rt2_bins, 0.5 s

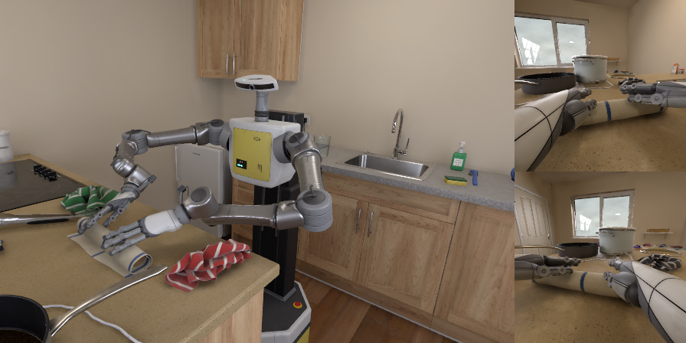R 722 -40 924, 23 60 -76, 96 -5 26, 40, tips 30 104 101, 29 155 105, 5 166 110, -19 157 105. L 722 42 923, 23 -60 -77, -97 -4 -26, 40, tips 30 -104 101, 29 -155 105, 5 -165 110, -20 -156 106. Base. Camera 1168 821 1400, -77 -57 -28, -61 79 4

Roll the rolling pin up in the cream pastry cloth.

0 151 128 125 128 128 128 157 128 128 128 128 128 128 128 128 128 128 128 128 152 128 125 128 128 128 157 128 128 128 128 128 128 128 128 128 128 128 128 128 128 128
